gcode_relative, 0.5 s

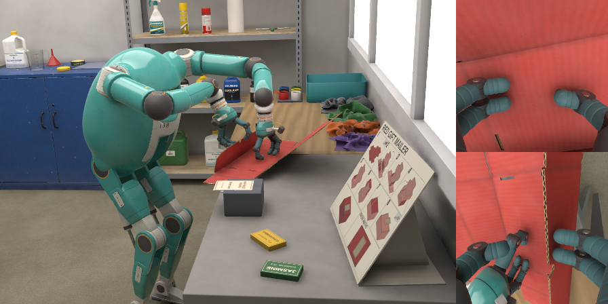R 488 -48 879, 47 9 -88, -88 2 -47, 46, tips 0 -33 131, 12 31 132, -12 30 132. L 555 40 803, 4 0 -100, -20 -98 0, 45, tips 0 32 130, 12 -31 131, -12 -30 130. Base. Camera 1409 -1762 1463, -47 83 -30, 88 48 -4

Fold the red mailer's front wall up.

T1 G91 G1 X10.6 Y-93.4 Z43.5 A14.7 B9.8 C-3.9 S73.5
T1 M100 (thumb) 0.0 -8.8 9.1
T1 M100 (index) 0.0 7.4 5.6
T1 M100 (middle) 0.0 6.4 5.1
T2 G91 G1 X-2.2 Y0.8 Z0.8 A0.1 B-3.8 C0.7 S51.1
T2 M100 (thumb) 0.0 1.3 -0.8
T2 M100 (index) 0.0 -1.3 -0.1
T2 M100 (middle) 0.0 -1.6 0.9
